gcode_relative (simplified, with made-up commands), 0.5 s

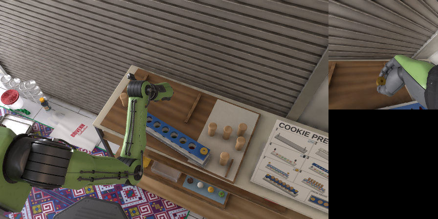R 555 -326 142, 13 13 -98, 64 -77 -1, 22, tips 15 26 124, 24 64 125, 6 63 125, -10 43 56. Base. Camera -133 -541 1210, 50 15 -85, 22 -97 -4

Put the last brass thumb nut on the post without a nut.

G91 G1 X-51.9 Y76.9 Z-22.0 A0.2 B-2.0 C14.1 S6.7
M100 (thumb) 1.0 2.2 -0.1
M100 (index) -0.1 -1.3 -0.6
